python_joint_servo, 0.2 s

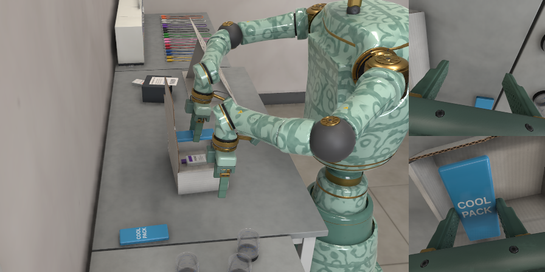R joints 87 16 -91 88 100 -98 99, 519 -29 117, 18 2 -98, -8 100 0, 55. L joints 91 51 -97 108 106 -91 85, 477 243 116, 8 -1 -100, 0 100 -1, 80. Torso joints 328. Base. Camera 634 1217 856, -10 -85 -51, -99 11 1
right.servo_j([1.511, 0.273, -1.590, 1.531, 1.749, -1.712, 1.727])
right.gripper.move(0.055)
left.servo_j([1.588, 0.892, -1.699, 1.877, 1.844, -1.597, 1.488])
left.gripper.move(0.080)
torso.move(0.328)
base.move(0.000, 0.000, 0.000)

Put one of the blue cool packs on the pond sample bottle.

right.servo_j([1.440, 0.247, -1.601, 1.458, 1.662, -1.650, 1.669])
right.gripper.move(0.050)
